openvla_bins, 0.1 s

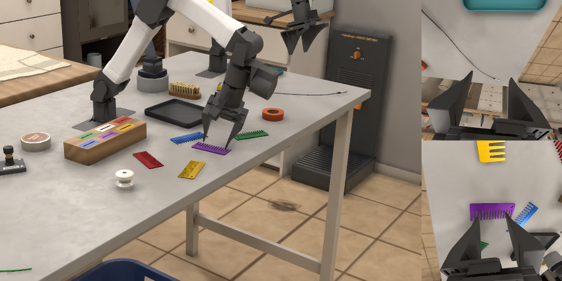R 13 1 1576, -26 83 49, -94 -33 5, 54. L 282 -294 2061, 19 98 10, 71 -21 67, 75. Camera 626, 3 -92 -38

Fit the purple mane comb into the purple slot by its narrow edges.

127 128 128 128 136 128 184 128 128 128 128 128 128 255
